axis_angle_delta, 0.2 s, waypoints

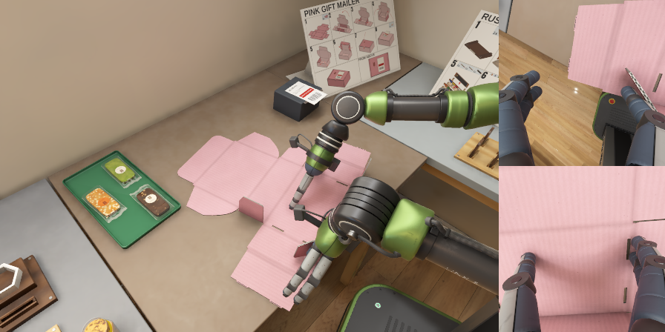R 480 -32 18, 20 -1 -98, 3 -100 2, 126, tips 0 -75 146, 12 74 147, -12 74 147. L 371 222 73, 24 36 -90, 10 -93 -35, 111, tips 0 64 146, 12 -64 147, -12 -63 147. Base. Camera 302 547 692, 36 -59 -72, -85 -53 1

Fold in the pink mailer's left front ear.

right position: -0.3 -0.2 -0.8; rotation: -0.73 0.50 0.47 0.9; gripper: 11.7; thumb: 0.0 0.2 0.0; index: 0.0 0.0 0.0; middle: 0.0 -0.7 0.3
left position: 1.5 -6.2 1.0; rotation: -0.68 0.28 -0.68 0.3; gripper: 11.1; thumb: 0.0 0.1 0.0; index: 0.0 0.0 0.0; middle: 0.0 0.0 0.0
base: 0.0 0.0 0.0
